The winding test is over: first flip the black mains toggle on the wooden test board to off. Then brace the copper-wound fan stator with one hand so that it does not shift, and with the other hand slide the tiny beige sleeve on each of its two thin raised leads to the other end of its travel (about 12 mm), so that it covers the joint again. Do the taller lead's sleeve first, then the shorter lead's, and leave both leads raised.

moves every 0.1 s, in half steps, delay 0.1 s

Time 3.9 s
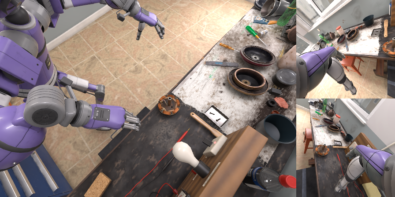C564 R465613282500600500600500503096t515488623i521606624m504606625r487607622e378583245 L490625393500600500400500497096t515512623i521394624m504394625r487393622e434605456

hold
Rm500498500
Ri498500500m500481499r500489501
Ri496500500m500456485r500458494
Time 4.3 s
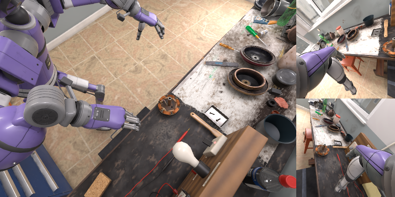C564 R465613282500600500600500503096t515488623i521606624m504605625r487606622e378583245 L490625393500600500400500497096t515512623i521394624m504394625r487393622e434605456

Ri495500500m502445462r502436467
Rm502458456r503449447
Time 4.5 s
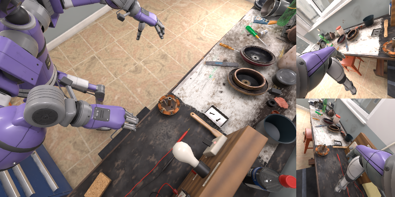C564 R465613282500600500600500503086t515488623i518605624m504573618r487578620e378583245 L490625393500600500400500497096t515512623i521394624m504394625r487393622e434605456

Ri498500500m502482468r502477457
Rr501496479
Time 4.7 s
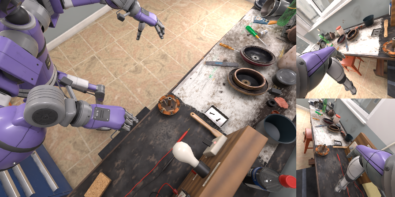C564 R465613282500600500600500503072t515488623i516604624m506545585r490540581e378583245 L490625393500600500400500497096t515512623i521394624m504394625r487393622e434605456

Rm500499494r500499493
Ri500499500m500500496r500500495
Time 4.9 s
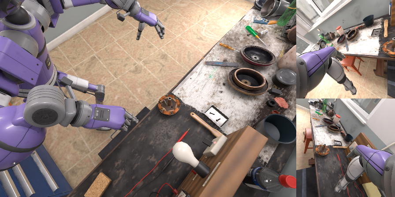C564 R465613282500600500600500503072t515488623i516605624m506544578r490540571e378583245 L490625393500600500400500497096t515512623i521394624m504394625r487393622e434605456

R517512499491496495500t500506501i500494501r500501496
R545530497478486490500t500511501i500489501
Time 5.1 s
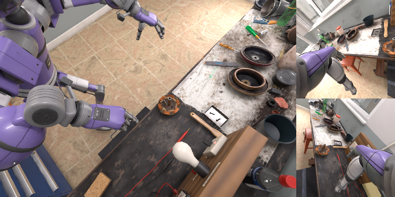C564 R465613282500600500600500503071t515488623i516604624m506544575r490540567e378583245 L490625393500600500400500497096t515512623i521394624m504394625r487393622e434605456

R567544497465480487500t500512501i499485501
R580552500461476483500t500513500i500486500
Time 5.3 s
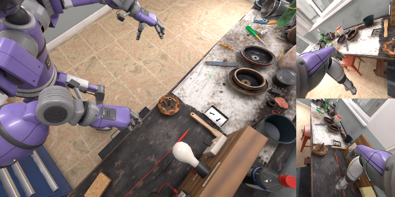C564 R471617281504599490600496509059t515496624i516596625m506544575r490540566e378575246 L490625393500600500400500497096t515512623i521394624m504394625r487393622e434605455

R582554501460474481500t500513500i500487500
R581556500458472480500t500513500i500488500
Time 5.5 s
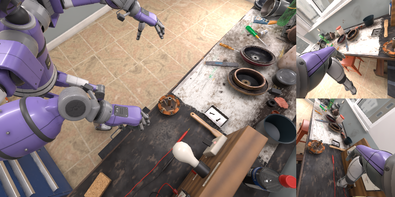C564 R480622281512596476598493518047t515503624i515587625m506544575r490540566e384565250 L490625393500600500400500497096t515512623i521394624m504394625r487393622e434605455

R581556498458472480500t500513500i500487500
R581556498460472481500t500512500i500488500
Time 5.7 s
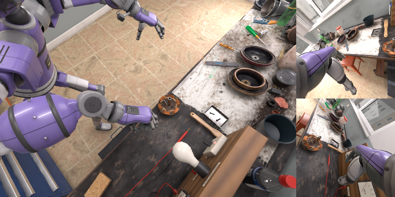C564 R489628281521591463595490529036t515511624i515579625m506544575r490540566e393561253 L490625393500600500400500497096t515512623i521394624m504394625r487393622e434605455

R581556498460472481500t500510500i500488500
R581556498459474479500t500509500i500496500
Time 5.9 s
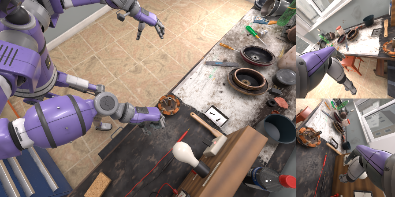C564 R497634280530583454591489540024t515519624i515572625m506544575r490540566e401562257 L490625393500600500400500497096t515512623i521394624m504394625r487393622e434605455

R580558496459474479500t500508500i500495500
R580558496460474481500t500502499i500495499m500500499
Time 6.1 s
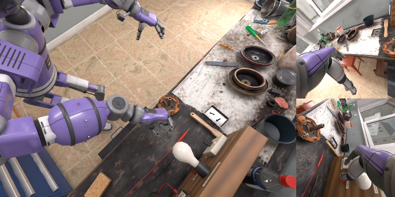C564 R506639280541573445586490550018t515524624i515568625m506544574r490540566e409565260 L490625393500600500400500497096t515512623i521394624m504394625r487393622e434605455

R580558496460472481500t501512497i502483496m500500497r500500497
R582560495458472480500t500501500i499500500m500499500r500500499
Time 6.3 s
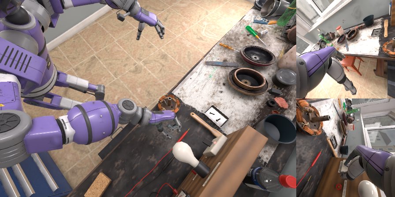C564 R515645279550562440580492559013t515526624i516565625m506544574r490540566e416571263 L490625393500600500400500497096t515512623i521394624m504394625r487393622e434605455

R576552489463476482500t501509498i501494498m500500499r500500499
R572544480471480485500t499497502i498508502m500500502r500500502
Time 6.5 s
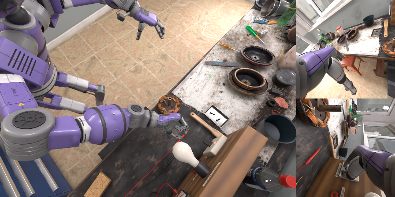C564 R524651278560549437574496567006t516531623i516560624m506543573r490540565e423578266 L490625393500600500400500497096t515512623i521394624m504394625r487393622e434605456

R566528467482486489500i499505501
R558516458
